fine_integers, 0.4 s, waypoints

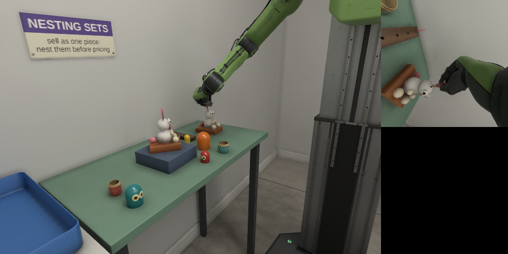R 124 -577 158, -76 -21 -61, 20 -98 9, 0, tips 14 41 124, 24 54 125, 6 55 125, -10 43 56. Base. Camera 966 123 376, -69 -67 -29, -69 73 -5
12446,-57746,15827,26725,2064,-12935,0,1435,4059,12415,2359,5385,12483,616,5538,12528,-984,4300,5570,0,0,0

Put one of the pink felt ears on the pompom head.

12170,-57856,15585,26806,1837,-12991,6,1712,5599,11817,2174,4568,12150,531,4743,12139,-982,4304,5563,6,0,2
